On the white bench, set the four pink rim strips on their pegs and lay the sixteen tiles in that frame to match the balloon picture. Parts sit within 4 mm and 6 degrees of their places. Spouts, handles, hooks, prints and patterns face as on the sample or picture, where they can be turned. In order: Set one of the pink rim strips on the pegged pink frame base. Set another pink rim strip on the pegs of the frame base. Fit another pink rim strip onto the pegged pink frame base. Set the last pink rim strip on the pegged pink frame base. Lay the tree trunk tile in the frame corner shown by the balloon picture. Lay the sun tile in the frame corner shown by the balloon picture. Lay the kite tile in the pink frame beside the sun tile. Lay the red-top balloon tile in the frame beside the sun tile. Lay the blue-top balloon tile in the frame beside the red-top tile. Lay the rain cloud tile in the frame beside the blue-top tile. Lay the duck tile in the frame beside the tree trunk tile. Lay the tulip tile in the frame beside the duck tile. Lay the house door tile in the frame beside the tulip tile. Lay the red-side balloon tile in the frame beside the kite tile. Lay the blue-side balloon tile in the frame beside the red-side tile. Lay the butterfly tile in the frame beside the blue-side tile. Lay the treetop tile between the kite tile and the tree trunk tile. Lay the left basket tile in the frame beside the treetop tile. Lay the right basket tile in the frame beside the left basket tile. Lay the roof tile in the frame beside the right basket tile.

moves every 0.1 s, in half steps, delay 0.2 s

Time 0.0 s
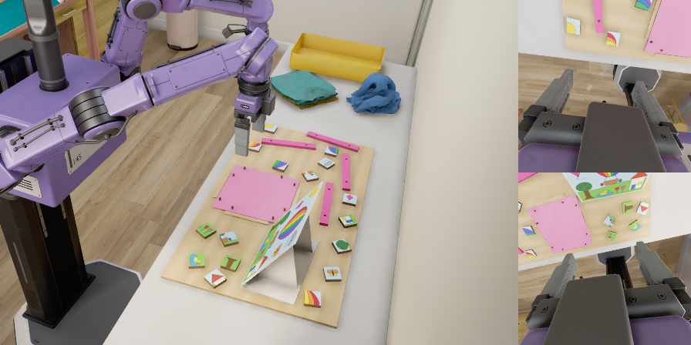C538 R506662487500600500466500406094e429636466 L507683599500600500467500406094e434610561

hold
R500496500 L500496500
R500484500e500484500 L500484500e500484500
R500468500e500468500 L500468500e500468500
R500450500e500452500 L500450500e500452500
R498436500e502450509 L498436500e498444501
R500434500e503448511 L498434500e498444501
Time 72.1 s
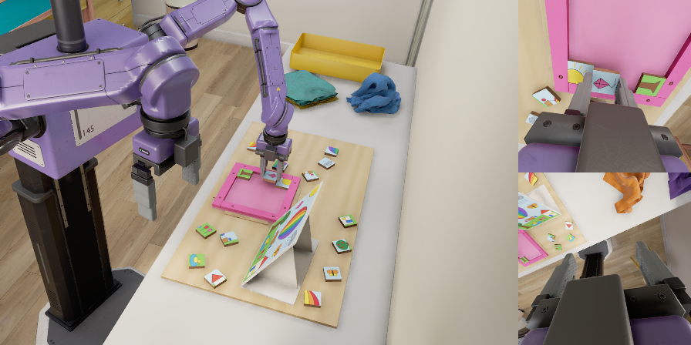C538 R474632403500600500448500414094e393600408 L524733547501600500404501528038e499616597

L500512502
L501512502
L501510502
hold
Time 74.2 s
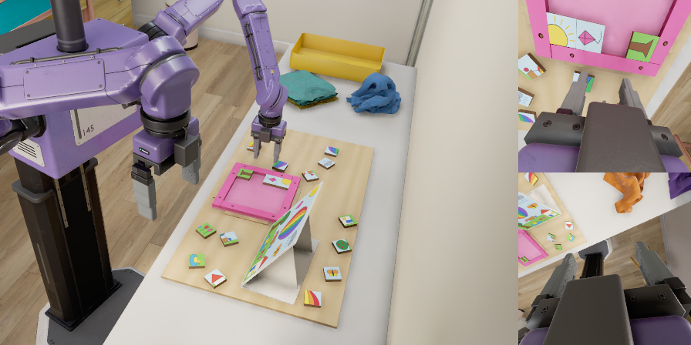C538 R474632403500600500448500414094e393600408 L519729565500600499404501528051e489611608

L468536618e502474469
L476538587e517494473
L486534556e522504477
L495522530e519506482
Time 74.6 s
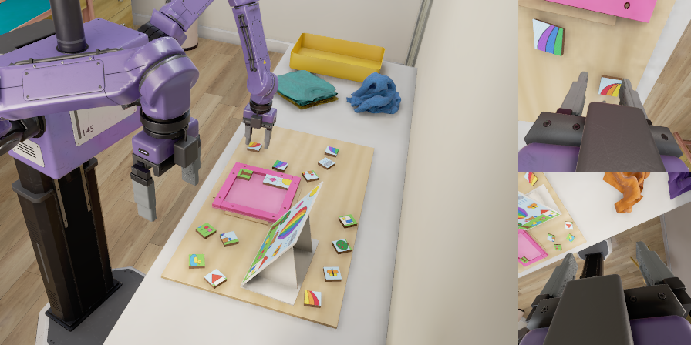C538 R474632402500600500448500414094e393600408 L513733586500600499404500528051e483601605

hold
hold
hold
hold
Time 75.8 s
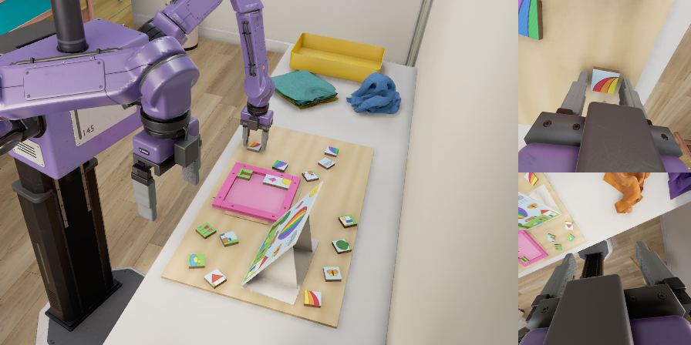C538 R474632403500600500448500414094e393600408 L512739592500600500404500528051e488603601

hold
L500500500500500500476
hold
hold
hold
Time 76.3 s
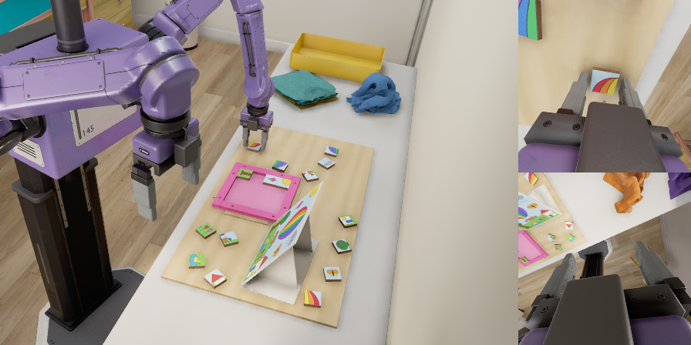C538 R474632403500600500448500414094e393600408 L511739592500600500404500528039e489603601

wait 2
L503486497
L505470489
L513452464500496500500e484464475
L520444439500486500500
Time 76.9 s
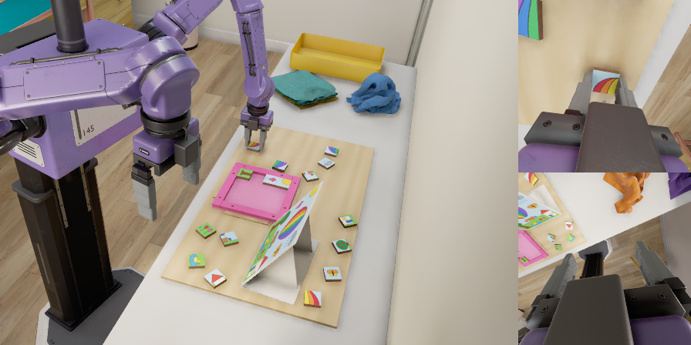C538 R474632403500600500448500414094e393600408 L512738591500600500404500528038e488603601

L526448414500466500500
L532458399500442500500
L536472390500420502500
L537482386500406500500
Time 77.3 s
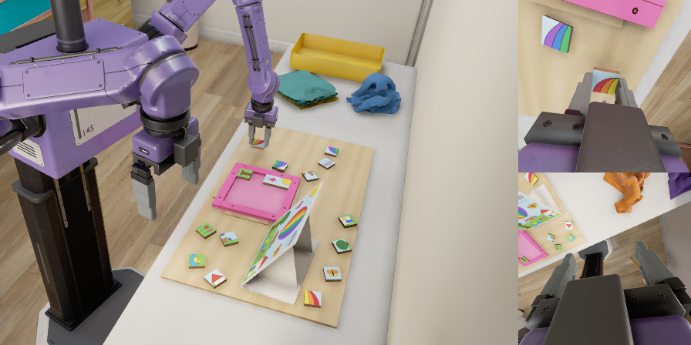C538 R474632403500600500448500414094e393600408 L515729581500600500402500517038e486597595

L538490384498398500500
L538498384498394500500
L538504384498392500500
L537512386498392500500
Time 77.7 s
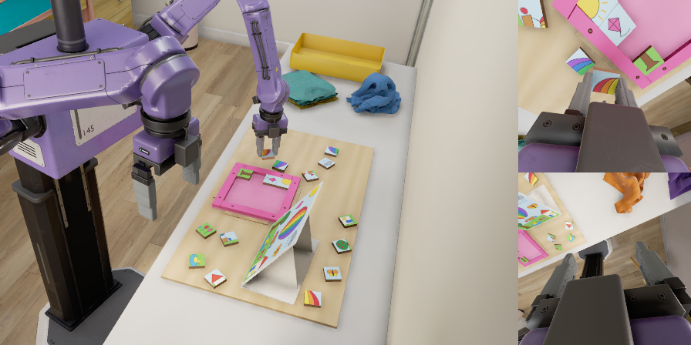C538 R474632403500600500448500414094e393600408 L521726563500600501406500465038e490594578

L536522390498396500500
L535530395498404500500
L528534416498424500500
L519532441498446500500
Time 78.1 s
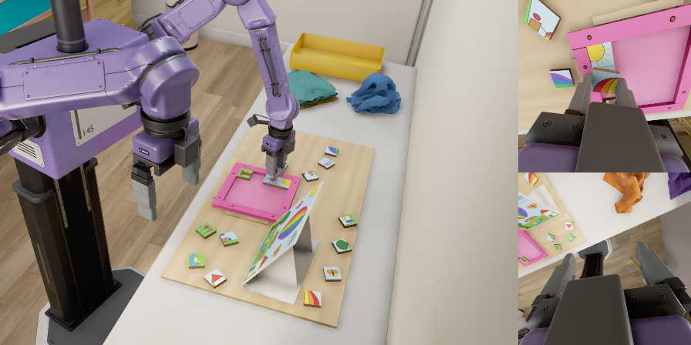C538 R474632402500600500448500414094e393600408 L528728544500600501444500417038e493597559

L510522469498470500500
hold
L502502499
hold
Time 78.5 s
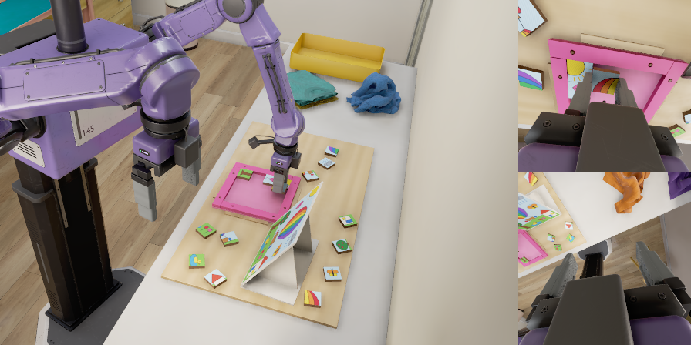C538 R474632402500600500448500414094e393600408 L531733535499600500471500404038e495603548

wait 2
L500502500
L501506502500498498500
L500510502
L501512502
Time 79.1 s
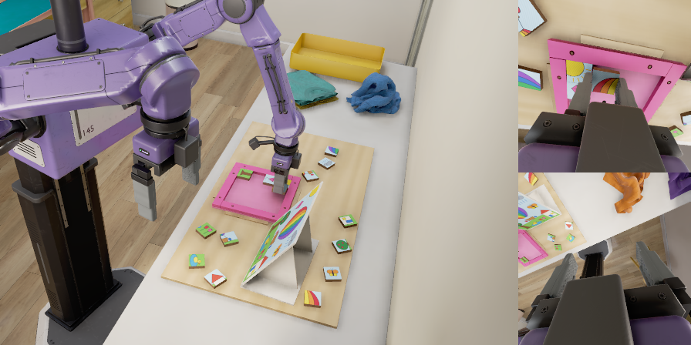C538 R474632402500600500448500414094e393600408 L531733534500600500472499404038e496603548

L501512502
L503512503
L501510502
L501508502
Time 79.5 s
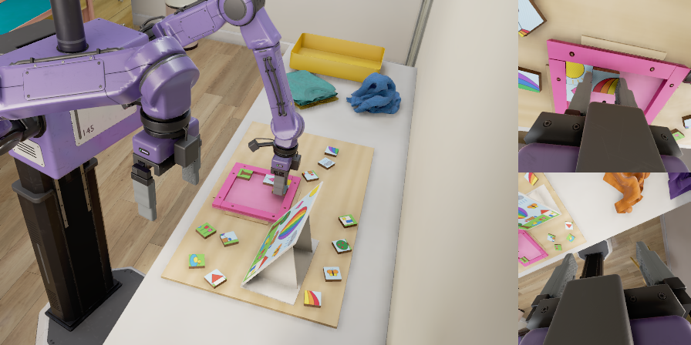C538 R474632402500600500448500414094e393600408 L531735535500600500472500404038e496605547

hold
hold
hold
L502500500500500500513
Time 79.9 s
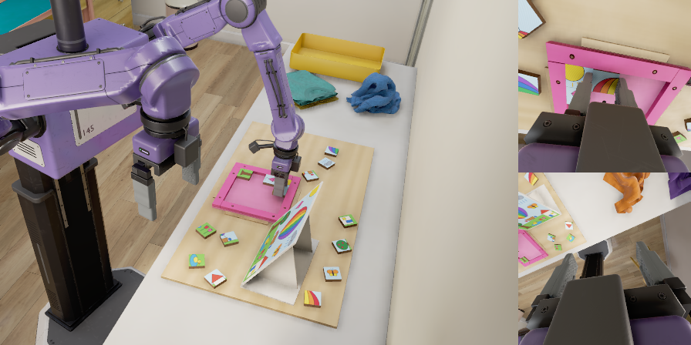C538 R474632403500600500448500414094e393600408 L531737535500600500472500404038e497606547

hold
hold
hold
L501492504
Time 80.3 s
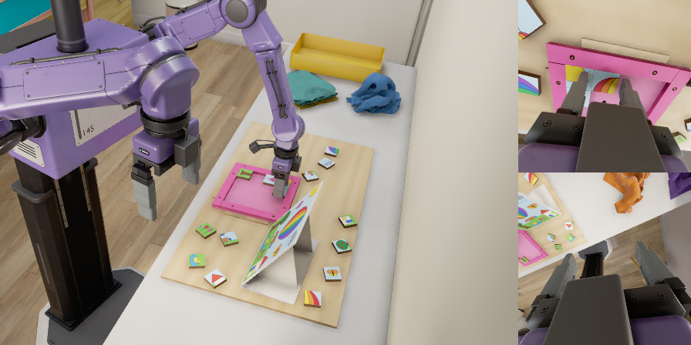C538 R474632403500600500448500414094e393600408 L532737535500600500472500404051e497606547

L506480510
L523466531
L546458561500502500500
L573460593
L591468620500504502500
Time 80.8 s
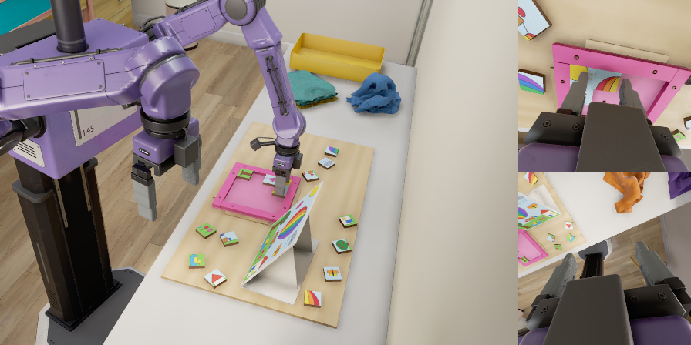C538 R474632402500600500448500414094e393600408 L533734537500600500472500404051e497604549

L602480633500504502500
L606490641502504500500
L606502641502504500500
L606510641502506499500
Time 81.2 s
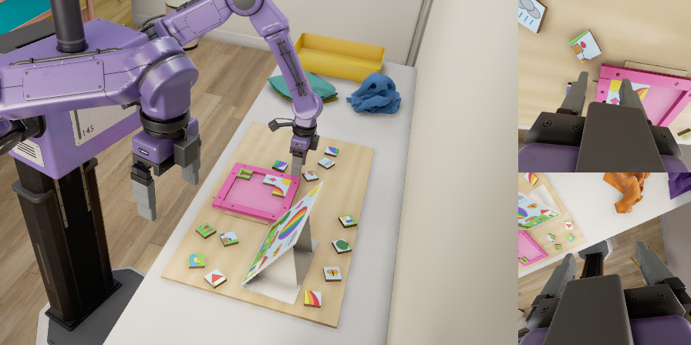C538 R474632402500600500448500414094e393600408 L546728554500600499471499404051e499604563

L604520636
L597532628500504498500
L580538605500504498500
L555538574
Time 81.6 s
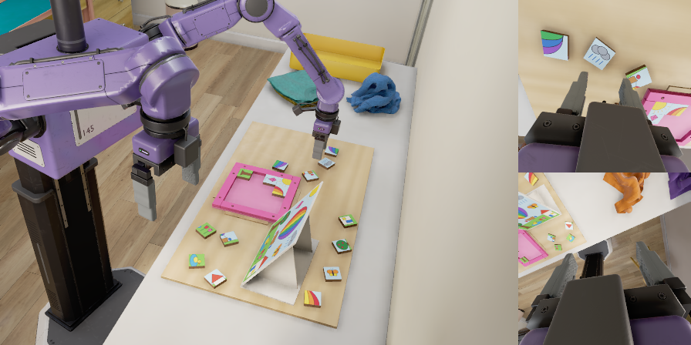C538 R474632402500600500448500414094e393600408 L564729577499600500468499405051e505615577

L532528543
L516516519
hold
hold
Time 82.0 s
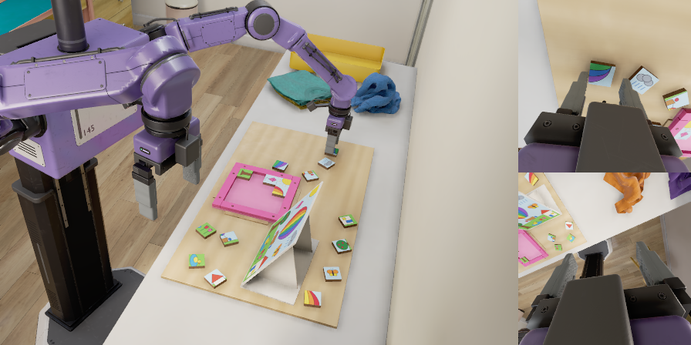C538 R474632403500600500448500414094e393600408 L575735591499600500466499406051e509629584

hold
hold
L499508498
L499514498
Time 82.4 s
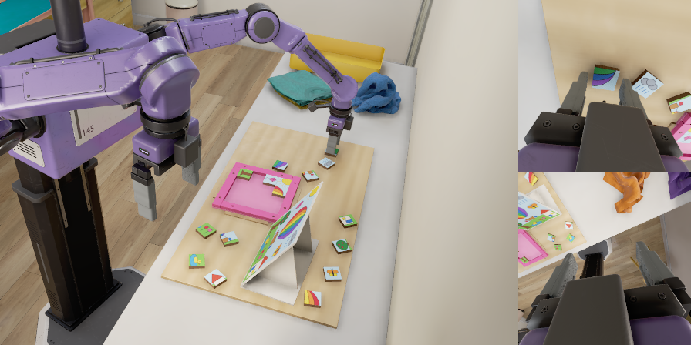C538 R474632403500600500448500414094e393600408 L576736592500600500466500406051e509631584

L499518498
L500514498500502500500
hold
L500504500
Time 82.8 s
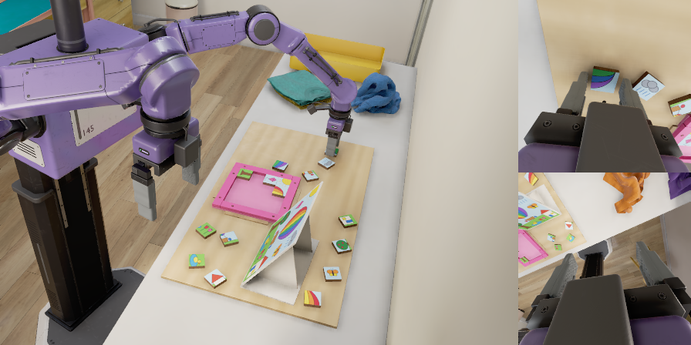C538 R474632402500600500448500414094e393600408 L575738592500600500466500406051e509632584

L500500500500500500500
hold
L498500500500500500476
hold
hold
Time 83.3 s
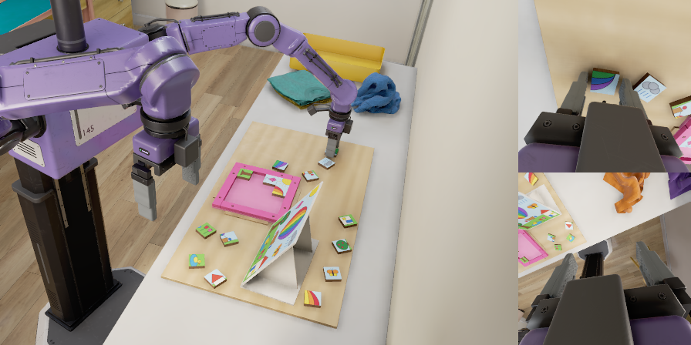C538 R474632403500600500448500414094e393600408 L576739592500600500465500406051e509633584

L500500500
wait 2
L497486495
L491472487500498500500
L473454460500494500500
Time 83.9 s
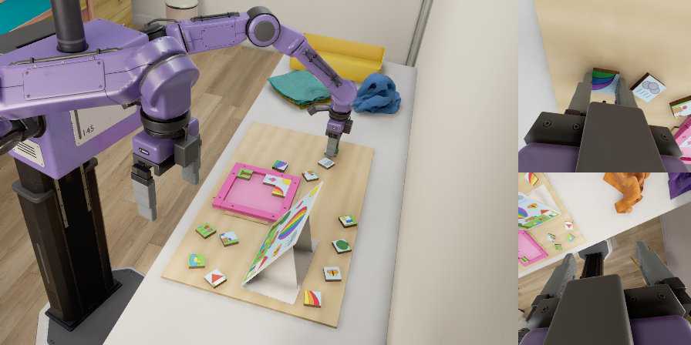C538 R474632403500600500448500414094e393600408 L575739592500600500465500406038e509633584

L450446429500486500500
L429446399500468500500
L413454381500444502500
L403468370500418502500
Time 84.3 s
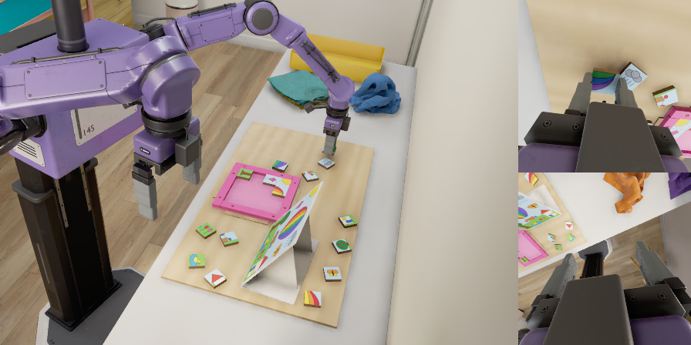C538 R474632403500600500448500414094e393600408 L571732584500600500470500405038e508624582

L400480365500400502500
L399490363501390502500
L397498360500388502500
L397506360500386502500
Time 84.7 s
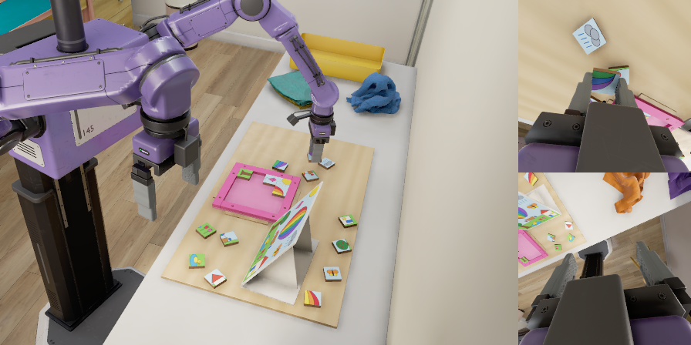C538 R474632402500600500448500414094e393600408 L555727563501600500515500401038e502608567

L399514363500386502500
L407524373500390502500
L416532386500398502500
L437534414500420500500
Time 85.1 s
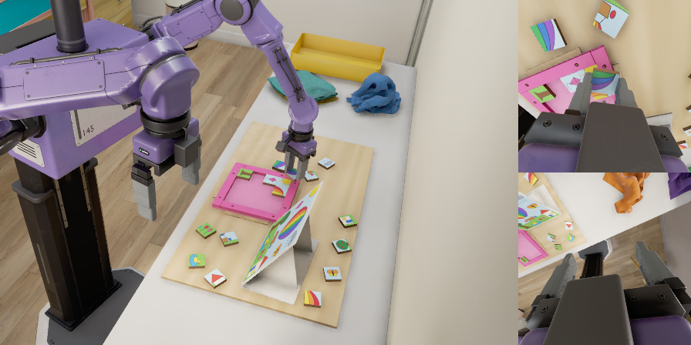C538 R474632402500600500448500414094e393600408 L539727540500600500572500430038e494602545

L459532444498444500500
L478522472498468500500
hold
L497504495
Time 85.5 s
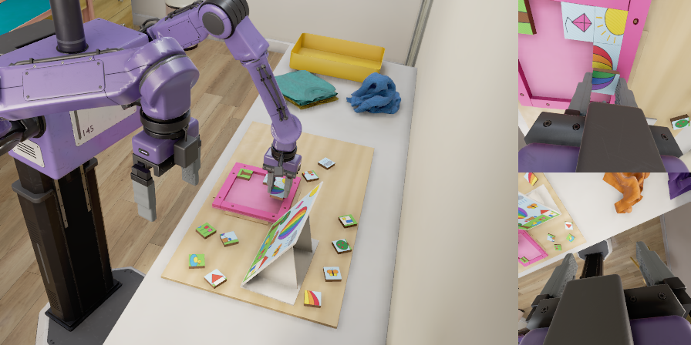C538 R474632402500600500448500414094e393600408 L529733526500600500595500468038e487605530

hold
hold
L500498500
hold
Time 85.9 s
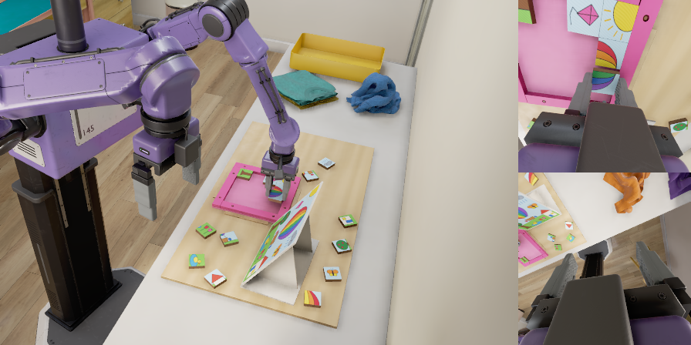C538 R474632403500600500448500414094e393600408 L528734525500600499596500472038e487606529

hold
L500502502
L500504502
L500508500
L500510500
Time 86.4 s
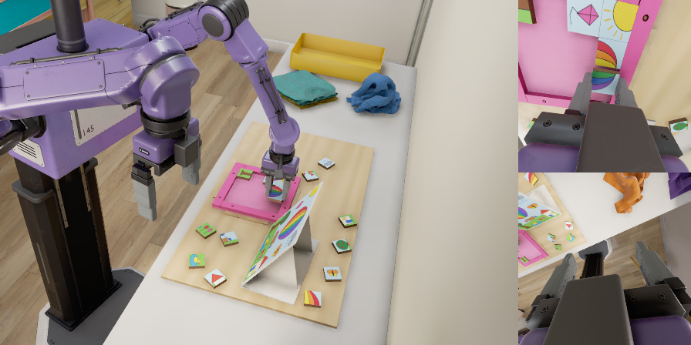C538 R474632403500600500448500414094e393600408 L528734526500600500596500472038e487606529

L502512500
L501512502
hold
L501506502
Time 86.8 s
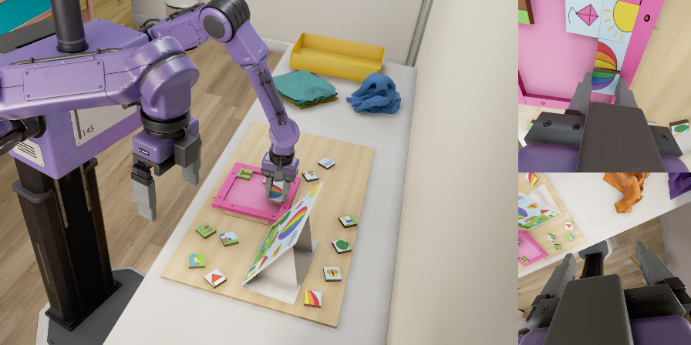C538 R474632402500600500448500414094e393600408 L528735526500600500596500472038e488607529

hold
hold
hold
L502500500500500500513
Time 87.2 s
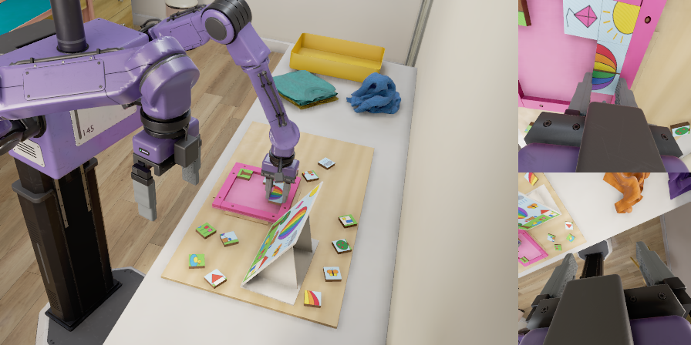C538 R474632402500600500448500414094e393600408 L528736526500600499596500472038e488608529

hold
hold
hold
L500498500
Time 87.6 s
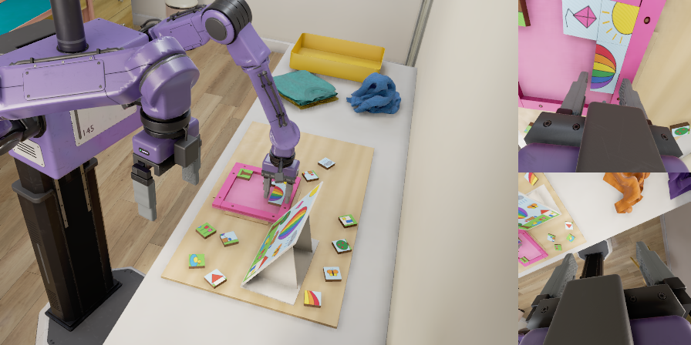C538 R474632403500600500448500414094e393600408 L529736526500600499596500472051e489608529

L503488505500502500500
L509476513
L530464537500508500500
L552458563500514500500
L576462592500522500500
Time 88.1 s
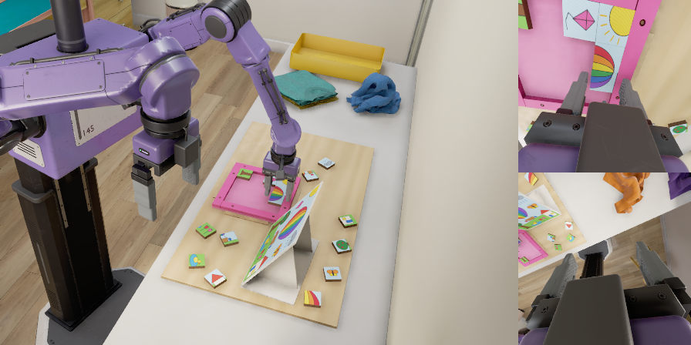C538 R474632402500600500448500414094e393600408 L530734527500600499596500471051e488607529

L593470613500530500500
L601484623502532500500
L604496628502534500500
L604506628502534500500
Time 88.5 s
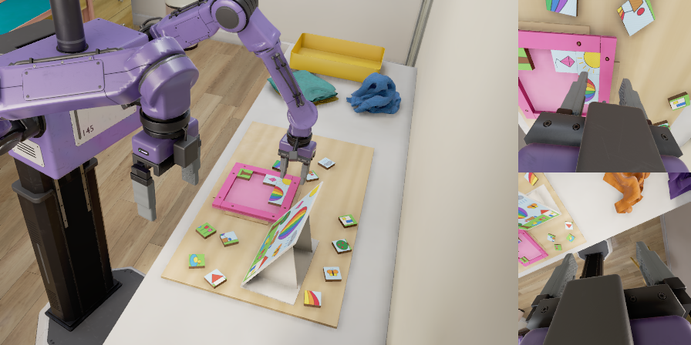C538 R474632402500600500448500414094e393600408 L542728542500600499591500458051e492604539

L602516625500534500500
L594528617500534498500
L581536601500530498500
L559538575500524498500
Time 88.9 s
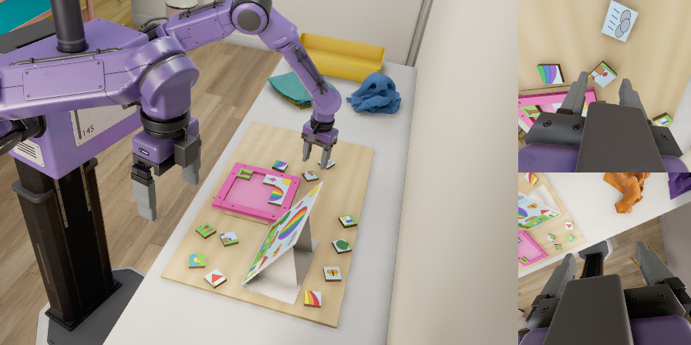C538 R474632402500600500448500414094e393600408 L559729562499600500581501441051e502611553

L540534547500516498500
L521522522500510498500
hold
hold
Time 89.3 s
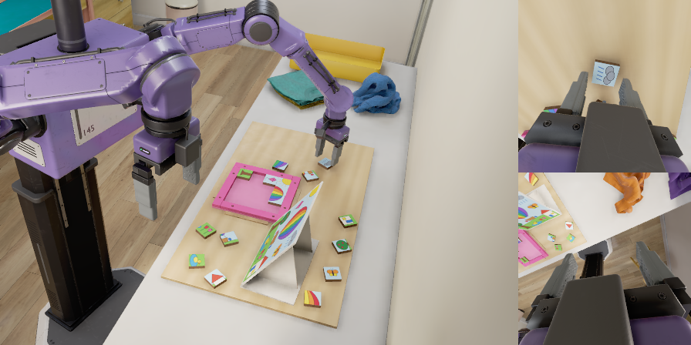C538 R474632403500600500448500414094e393600408 L569735575499600500572500431051e508622564

L500500500
hold
hold
L498508500
L498514500
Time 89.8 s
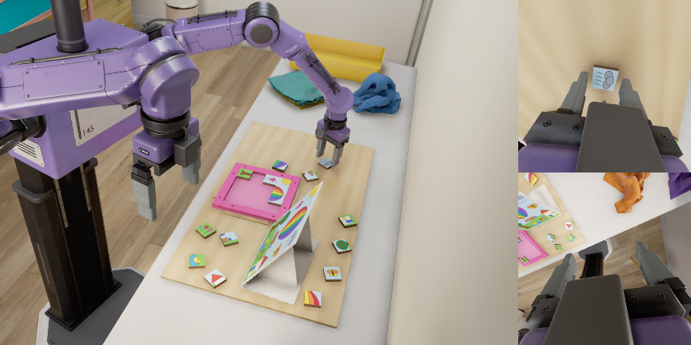C538 R474632403500600500448500414094e393600408 L570736575500600500572500430051e509624565

L498516500
L500514500
hold
hold
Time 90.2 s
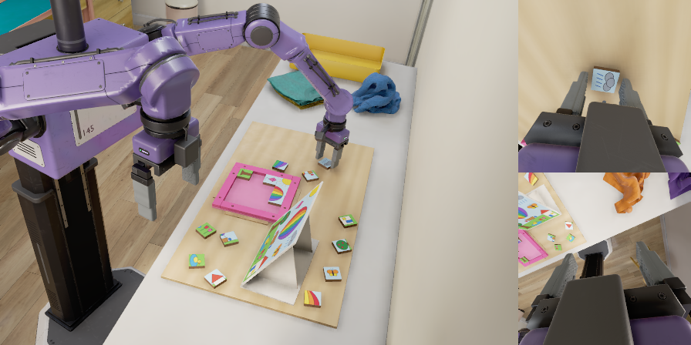C538 R474632402500600500448500414094e393600408 L569738575500600500571500430051e509625565

hold
L498500500500498500476
hold
hold
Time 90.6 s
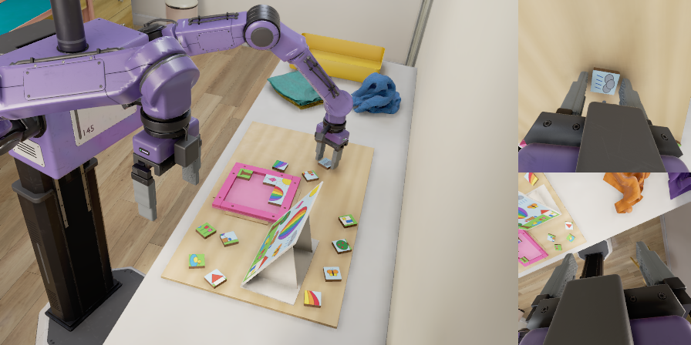C538 R474632403500600500448500414094e393600408 L569739575500600500572500430050e510626565

hold
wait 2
L499488496
L492474490
L477456467
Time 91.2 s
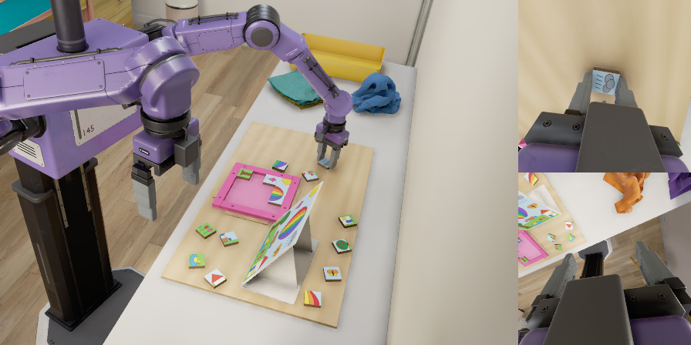C538 R474632403500600500448500414094e393600408 L569739575500600500572500431038e510626565

L459446444500498500500
L435446413500492500500
L420454393500484500500
L409466380500476502500
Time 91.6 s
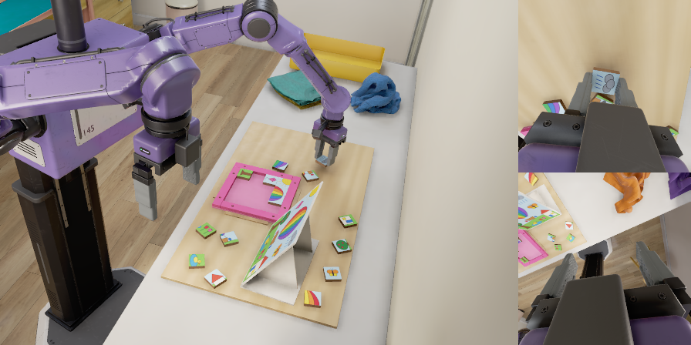C538 R474632403500600500448500414094e393600408 L565732569500600500572500431038e507619562

L406478375500470502500
L405488372500468502500
L405498372500468502500
L403506372500466502500
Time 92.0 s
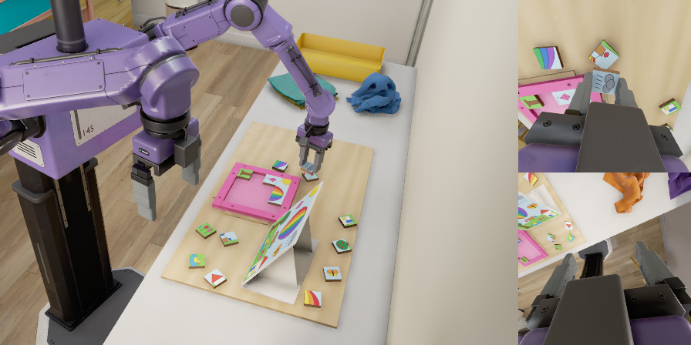C538 R474632402500600500448500414094e393600408 L551727550500600500581500442038e499607549

L404514374500466500500
L412524385500468500500
L422530400500470500500
L444532428500476502500
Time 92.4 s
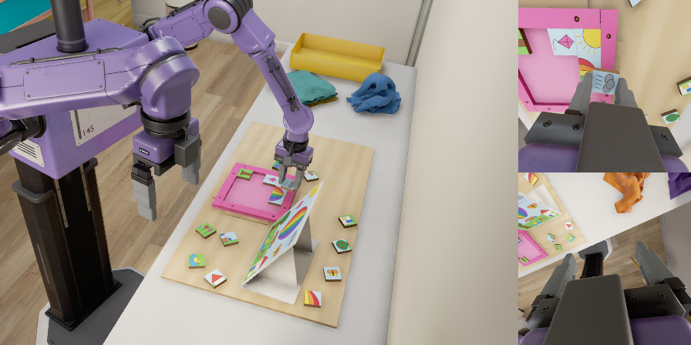C538 R474632402500600500448500414094e393600408 L535728528500600500591500458038e489603534

L462530453500484502500
L481520477
L492512490
hold
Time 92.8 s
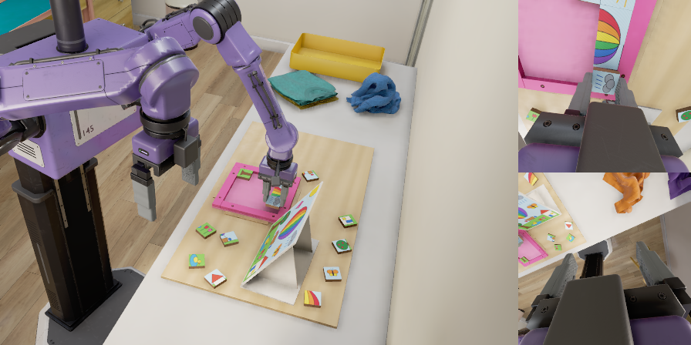C538 R474632402500600500448500414094e393600408 L526733517500600501596500470038e483606524

hold
hold
L500502500500498500500
L500504500
L502508500
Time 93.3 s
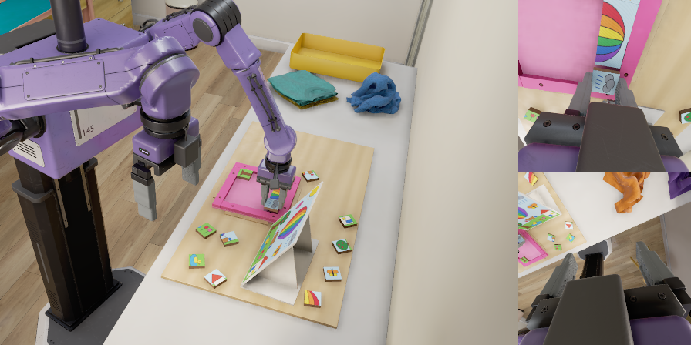C538 R474632402500600500448500414094e393600408 L525734516500600500596500471038e483607523

L502510500500498500500
L502512500
L502512500
L502510500
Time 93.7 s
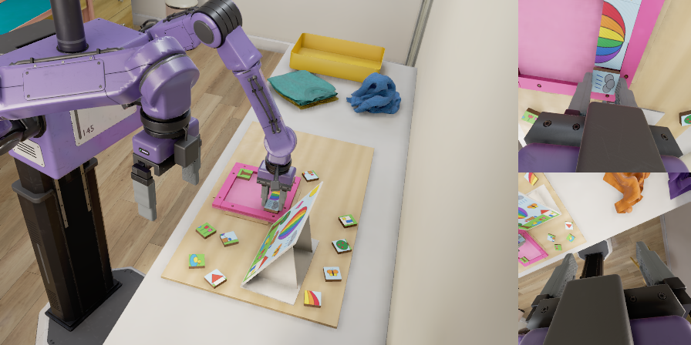C538 R474632402500600500448500414094e393600408 L525735516499600500596501472038e483608523

hold
hold
hold
hold
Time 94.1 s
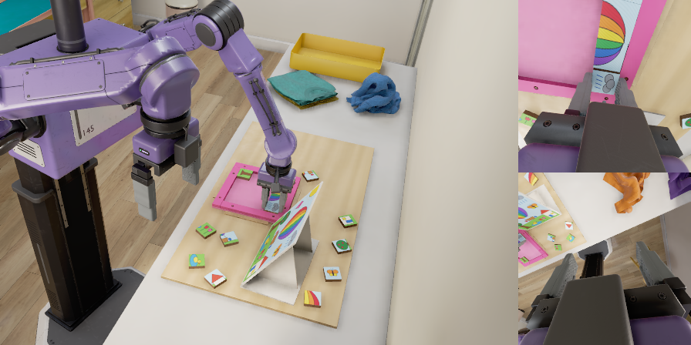C538 R474632402500600500448500414094e393600408 L526736516500600500596500473038e484609523

L500500500500500500513
hold
hold
hold
hold
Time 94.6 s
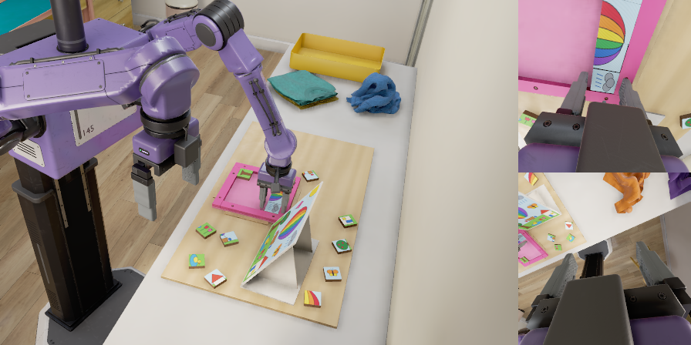C538 R474632402500600500448500414094e393600408 L526737516500600500596500473051e484609523

Le517494523
Le529490540
L500500500e536488555
Le536492555
Le534494554
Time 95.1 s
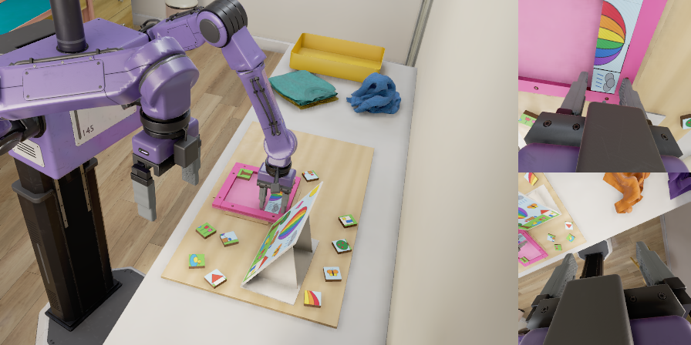C538 R474632402500600500448500414094e393600408 L526737516500600500596501473051e486608526

Le532496554
Le532500554
Le530502553
Le531504557
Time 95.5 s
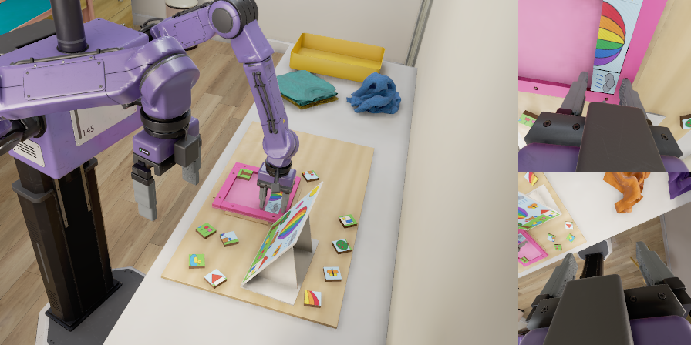C538 R474632402500600500448500414094e393600408 L526737516500600500596501473051e492607534

Le531508557
Le532512562
L498498500e526512558
L491490494500502498500e514502541
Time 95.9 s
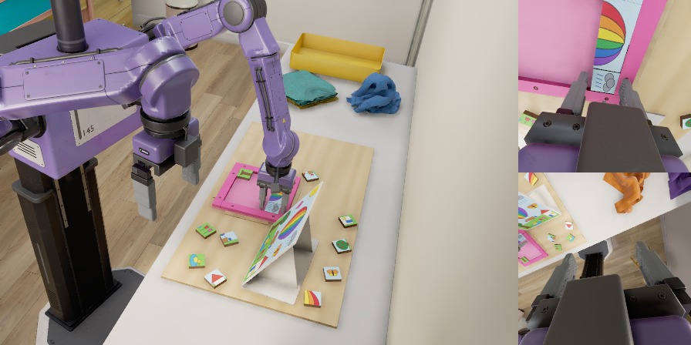C538 R474632403500600500448500414094e393600408 L525737516499600500596501473051e497608544

L475482485500508498500e496488516
L445476465500524500500
L416478441500542500500
L394486415500564500500
